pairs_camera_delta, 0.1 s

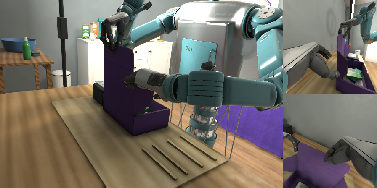R -93 -163 712, 6 99 -9, -81 -1 -59, 1, tips 15 38 125, 21 54 127, 4 54 126. L 10 -11 596, -15 30 94, 89 46 -1, 61, tips 15 -9 124, 21 -85 125, 4 -85 125. Base. Camera 383, 8 -94 -34

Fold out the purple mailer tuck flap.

R: position x=+3 y=+0 z=+2 rotation rx=-3.1 ry=-1.8 rz=+4.3 grip=-1 thumb thumb_x=+1 thumb_y=+12 thumb_z=-4 index index_x=-1 index_y=-9 index_z=-4 middle middle_x=+0 middle_y=-3 middle_z=-2 | L: position x=+0 y=+0 z=+0 grip=+1 thumb thumb_x=+0 thumb_y=+0 thumb_z=+0 index index_x=+0 index_y=+0 index_z=+0 middle middle_x=+0 middle_y=+0 middle_z=+1
